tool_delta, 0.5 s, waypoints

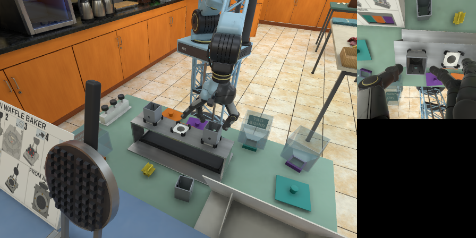R 142 491 629, -1 100 1, -88 -1 48, 67, tips 0 -46 176, 30 113 166, 0 44 178, -30 113 166. Camera 732, 1 61 79, 100 -2 0

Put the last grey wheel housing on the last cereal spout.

R561508507501505496507t500496500i500512491m500502500r500511491
